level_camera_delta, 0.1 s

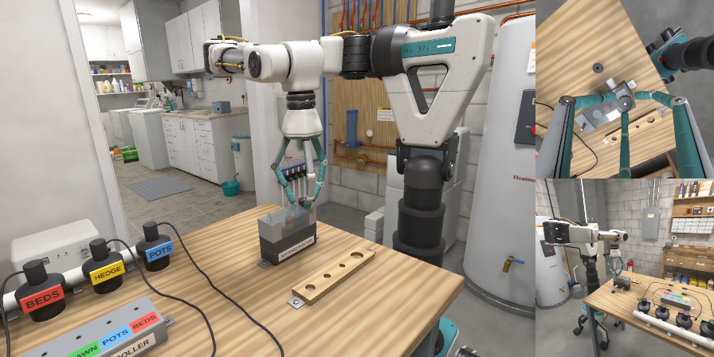R 64 258 631, 0 100 0, 93 0 -38, 41, tips 0 -27 199, 23 14 200, -23 13 199. Base. Camera 365, -2 30 95, 100 7 0

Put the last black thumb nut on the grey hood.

R499490501500500500501t500500500i500500500m501501500 B500500500
